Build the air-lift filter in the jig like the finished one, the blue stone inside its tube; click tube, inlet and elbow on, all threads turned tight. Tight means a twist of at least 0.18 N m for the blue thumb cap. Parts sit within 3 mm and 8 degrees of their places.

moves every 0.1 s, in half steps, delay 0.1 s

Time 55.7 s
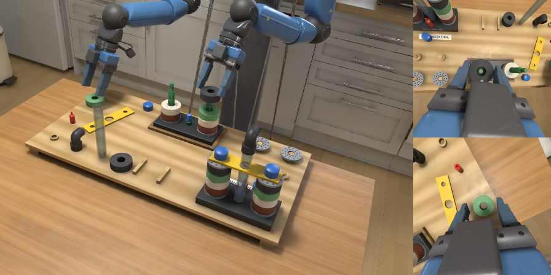C537 R425663520470591470429500570065e493613600 L513638485467582452418500557057e597613555

L502540501
L500534500
L500520500
hold
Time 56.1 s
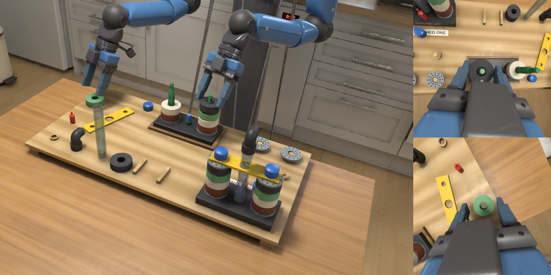C537 R426663520470591470429500570065e494613600 L514647486467582452418500557057e599613556

hold
hold
R502518501
R502538501
R502542501
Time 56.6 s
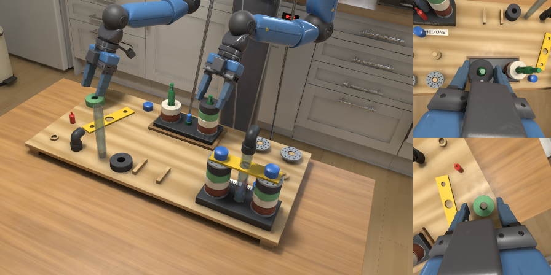C537 R426664520470591470429500570065e494613600 L514647486467582452418500557057e599612557

R500536500
R499520502
R499506502
hold
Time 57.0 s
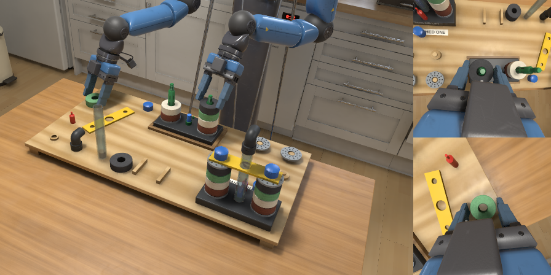C537 R426672520470591470429500570065e494613600 L514647486467582452418500557057e599612557

R500500500500500500485 L499500502500500500510
L500500500500500500508
R500498500 L500500500
hold
hold
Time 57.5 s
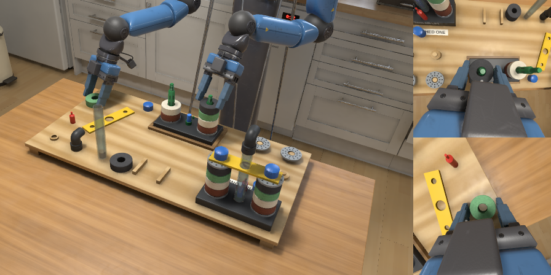C537 R426672520470591470429500570058e494613600 L514647486467582452418500557057e599612557

hold
R500500500500500500492
hold
hold
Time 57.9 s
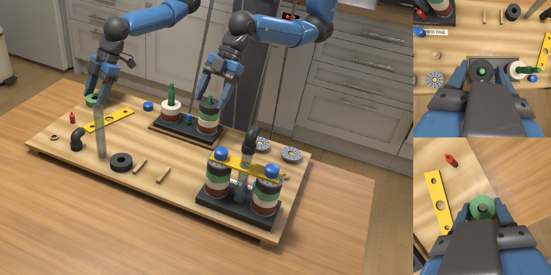C537 R426672520470591470429500570057e494613600 L514647486467582452418500557065e599612557

hold
R502496499 L500496500
R509486496500498500500 L501480502
R523472492500496500500 L507464506502496499500
R546456484500490500500 L528454510505488497500
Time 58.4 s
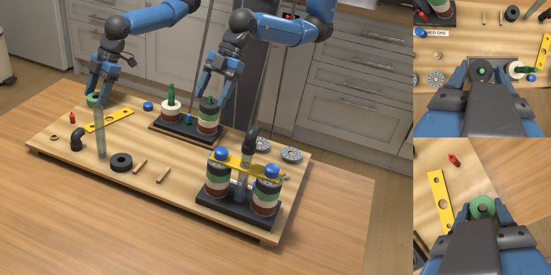C537 R427670520471591470428500569057e494613600 L514644486468582453417500556065e599613556

R567442477500486500500 L554452509508482494503
R578438472500484500500 L580474497510476493500
R581436471501482498500 L596502483512474495500
R581438469501482498500 L599522472512474495500
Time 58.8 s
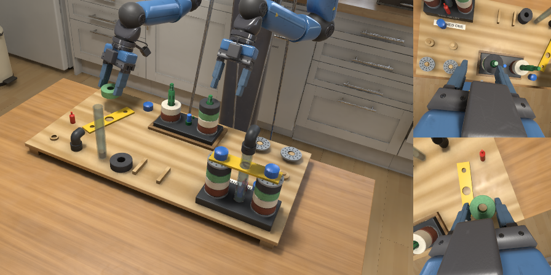C537 R442658514473591467421499561057e494613604 L527637486478586454410500544067e600612558

R583440469498482499500 L595536466512476495500
R583440469498480499500 L589544463510480494500
R583442469501480498500 L585550462509480496500
R586442468501480498500 L584552459507480498500
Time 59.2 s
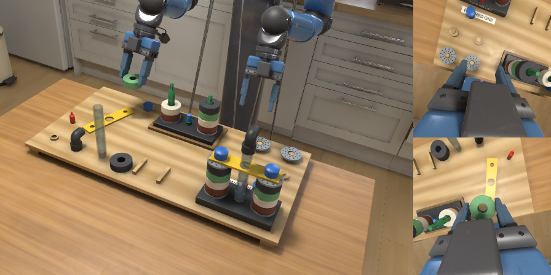C537 R460644508478590463413500549057e491613605 L548645479488590459404500528068e600611566

R588446467501478498500 L582554459507482496500
R591454465500476500500 L580556458509482496500
R586466468500476500500 L576556459507484498500
R565492475501480498500 L562548465504486499500
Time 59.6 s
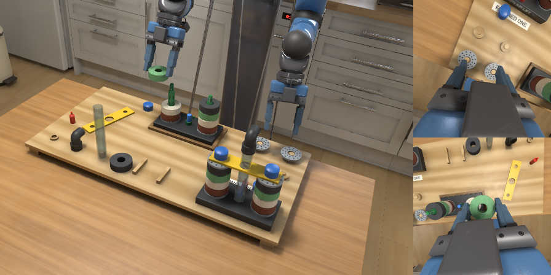C537 R480633501485590460406499534057e488614598 L566657470495593464401500514068e593611568

R540514484501484498500 L544534475504490499500
R518514495 L524518488
hold
L500498500
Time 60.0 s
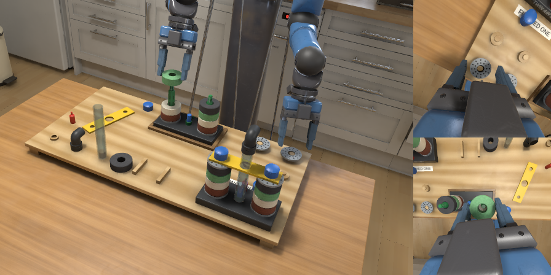C537 R487635498489591459403500526057e488614595 L574664465497594466400499508068e589612564

hold
hold
hold
R500516500
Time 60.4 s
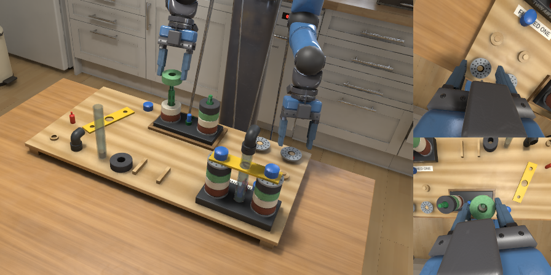C537 R487635498489591459403500526057e488614595 L574664465497594466400500508068e589612564

R501534502
R501540502
R500540500
R500546500
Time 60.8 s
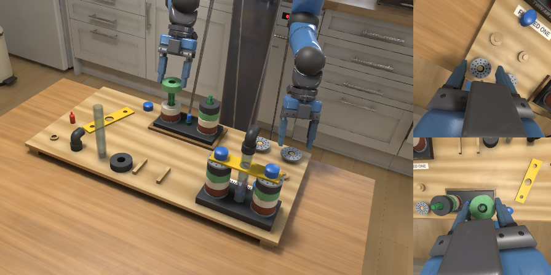C537 R487642498489591459403500526057e487614597 L574664465497594466400500508068e589612564

R500552500
R500546500
R500536500
R499520502
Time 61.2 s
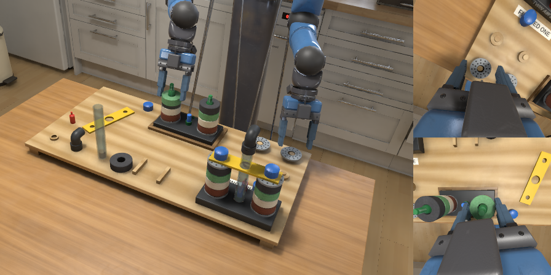C537 R487652498489591459403500526057e487614600 L574664465497594466400500508068e589612564

hold
hold
hold
L500518500
L500536500
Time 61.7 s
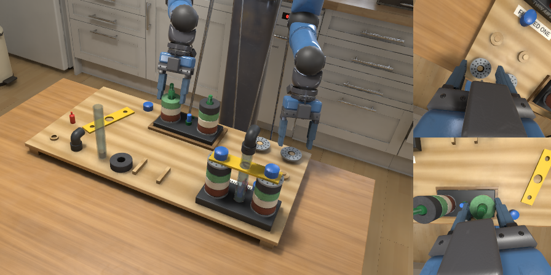C537 R487654498489591459403500526057e487613601 L574664465497594466400500508068e589612564

L499538502
L500532500
L500520500
hold
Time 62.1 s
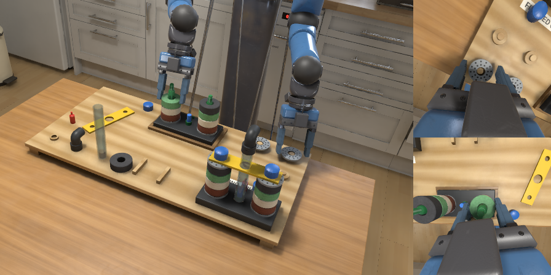C537 R487654498489591459403500526057e487613601 L574671465497594466400500508068e589612564

hold
R500500500500498500510 L499498502500498500484
R500500500500498500508
hold
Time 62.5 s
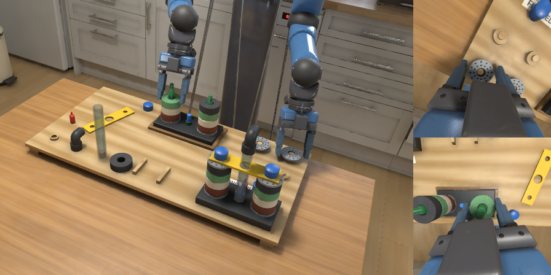C537 R487654498489591459403500525057e487613601 L574672465497594466400500508068e589612564

hold
hold
hold
R502496501 L500496500500502500496
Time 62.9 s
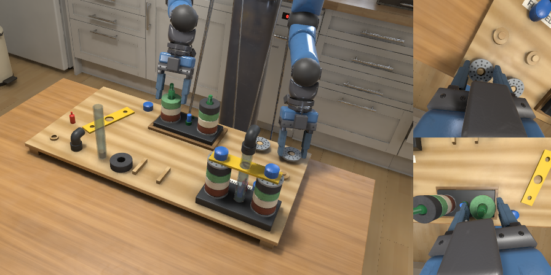C537 R487654498489591459403500525065e487613601 L574672465497594466400500507055e589612564

R502480501 L496482501
R501466504 L486466504500502500500
R498464520498496499500 L463456513500508500500
R494468538498490499500 L441450519500514500500
